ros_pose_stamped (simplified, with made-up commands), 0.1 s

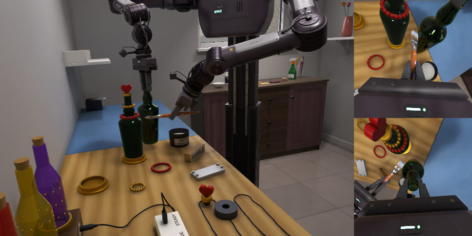R 329 -290 266, -1 -1 -100, -37 -93 1, 26. L 347 -164 163, 3 -63 -78, -94 -28 20, 10. Base. Camera 1203 327 429, -84 -47 -27, -47 88 -6
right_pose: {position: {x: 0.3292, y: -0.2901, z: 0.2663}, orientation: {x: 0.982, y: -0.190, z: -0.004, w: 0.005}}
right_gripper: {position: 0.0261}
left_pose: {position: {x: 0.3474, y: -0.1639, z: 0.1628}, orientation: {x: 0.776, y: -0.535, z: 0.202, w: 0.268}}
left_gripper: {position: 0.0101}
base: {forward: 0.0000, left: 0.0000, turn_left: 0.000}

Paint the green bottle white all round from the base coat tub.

right_pose: {position: {x: 0.3305, y: -0.2890, z: 0.2681}, orientation: {x: 0.982, y: -0.190, z: 0.002, w: -0.001}}
right_gripper: {position: 0.0000}
left_pose: {position: {x: 0.3437, y: -0.1650, z: 0.1410}, orientation: {x: 0.773, y: -0.539, z: 0.198, w: 0.270}}
left_gripper: {position: 0.0000}
base: {forward: 0.0000, left: 0.0001, turn_left: 0.000}
